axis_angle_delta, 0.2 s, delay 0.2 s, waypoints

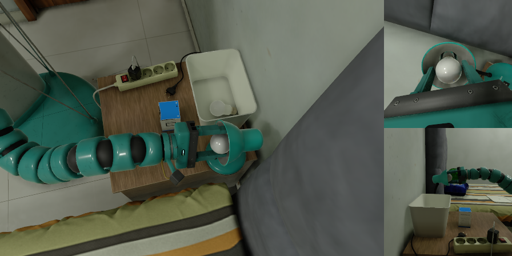R 802 130 243, 74 65 -17, 21 -47 -86, 65. Camera 852 -116 900, -19 33 -92, 85 52 1

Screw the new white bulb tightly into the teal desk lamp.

position: 0.0 0.0 0.0; rotation: -0.74 -0.65 0.17 48.4
